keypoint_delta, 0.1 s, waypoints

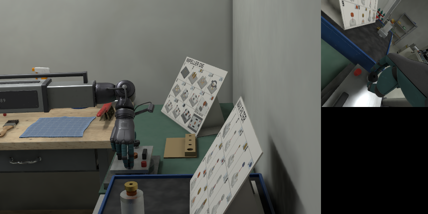R -126 584 1394, -1 100 1, -5 1 -100, 29, tips 15 26 122, 24 70 123, 6 70 123, -8 29 65, -17 31 57. Base. Camera 1573, -1 28 96, 100 4 0

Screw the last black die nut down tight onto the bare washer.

R498499500488501500518501495t500500500i500500500m500499500r500500500l500500500 B500500500
